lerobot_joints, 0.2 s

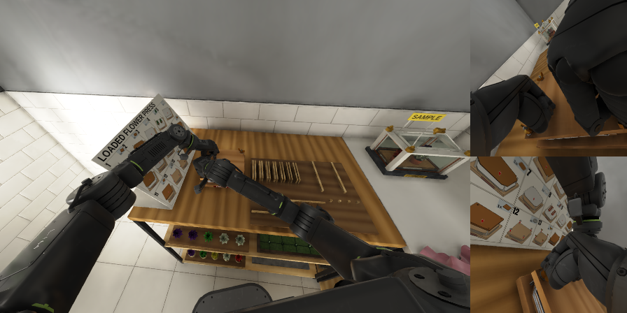R joints 36 12 -53 99 10 -60 32, 547 63 889, 29 16 -94, 82 46 33, 0, tips 18 37 67, 15 35 103, 5 36 63, -9 34 55, -19 33 50. L joints 68 12 -71 43 110 -58 -69, 627 -2 881, 3 -21 -98, -14 97 -21, 0, tips 17 -37 68, 14 -42 105, 5 -37 62, -9 -34 56, -19 -33 51. Torso joints 722. Base. Head -10 46. Camera 127 -12 1395, 69 -12 -71, -17 -99 0
{"right_j1.pos": 35.9, "right_j2.pos": 12.4, "right_j3.pos": -52.8, "right_j4.pos": 99.1, "right_j5.pos": 9.7, "right_j6.pos": -60.5, "right_j7.pos": 31.7, "right_grip.pos": 0, "right_thumb_x.pos": 17.8, "right_thumb_y.pos": 37.3, "right_thumb_z.pos": 67.2, "right_index_x.pos": 15.3, "right_index_y.pos": 35.4, "right_index_z.pos": 102.8, "right_middle_x.pos": 5.4, "right_middle_y.pos": 36.1, "right_middle_z.pos": 62.6, "right_ring_x.pos": -8.6, "right_ring_y.pos": 33.8, "right_ring_z.pos": 55.2, "right_little_x.pos": -18.6, "right_little_y.pos": 32.9, "right_little_z.pos": 50.1, "left_j1.pos": 68.0, "left_j2.pos": 11.6, "left_j3.pos": -70.9, "left_j4.pos": 42.7, "left_j5.pos": 110.3, "left_j6.pos": -58.2, "left_j7.pos": -68.6, "left_grip.pos": 0, "left_thumb_x.pos": 17.3, "left_thumb_y.pos": -37.1, "left_thumb_z.pos": 67.9, "left_index_x.pos": 14.2, "left_index_y.pos": -41.8, "left_index_z.pos": 105.0, "left_middle_x.pos": 4.8, "left_middle_y.pos": -36.8, "left_middle_z.pos": 62.1, "left_ring_x.pos": -8.7, "left_ring_y.pos": -33.8, "left_ring_z.pos": 55.6, "left_little_x.pos": -18.7, "left_little_y.pos": -32.6, "left_little_z.pos": 50.6, "t1.pos": 722.3, "forward.pos": 0.0, "left.pos": 0.0, "turn_left.pos": 0.0, "pan.pos": -9.8, "tilt.pos": 45.7}

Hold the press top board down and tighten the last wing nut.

{"right_j1.pos": 36.1, "right_j2.pos": 14.5, "right_j3.pos": -51.8, "right_j4.pos": 99.3, "right_j5.pos": 11.9, "right_j6.pos": -59.3, "right_j7.pos": 30.6, "right_grip.pos": 0, "right_thumb_x.pos": 17.8, "right_thumb_y.pos": 37.5, "right_thumb_z.pos": 67.2, "right_index_x.pos": 14.3, "right_index_y.pos": 39.9, "right_index_z.pos": 104.8, "right_middle_x.pos": 5.2, "right_middle_y.pos": 36.9, "right_middle_z.pos": 63.4, "right_ring_x.pos": -8.6, "right_ring_y.pos": 33.8, "right_ring_z.pos": 55.1, "right_little_x.pos": -18.6, "right_little_y.pos": 33.0, "right_little_z.pos": 50.1, "left_j1.pos": 67.3, "left_j2.pos": 9.8, "left_j3.pos": -71.2, "left_j4.pos": 39.3, "left_j5.pos": 110.1, "left_j6.pos": -58.3, "left_j7.pos": -70.6, "left_grip.pos": 1, "left_thumb_x.pos": 17.3, "left_thumb_y.pos": -37.3, "left_thumb_z.pos": 68.0, "left_index_x.pos": 12.2, "left_index_y.pos": -54.3, "left_index_z.pos": 106.8, "left_middle_x.pos": 4.7, "left_middle_y.pos": -36.8, "left_middle_z.pos": 62.1, "left_ring_x.pos": -8.7, "left_ring_y.pos": -33.8, "left_ring_z.pos": 55.6, "left_little_x.pos": -18.7, "left_little_y.pos": -32.6, "left_little_z.pos": 50.6, "t1.pos": 721.1, "forward.pos": 0.1, "left.pos": -0.1, "turn_left.pos": 0.0, "pan.pos": -9.8, "tilt.pos": 45.7}
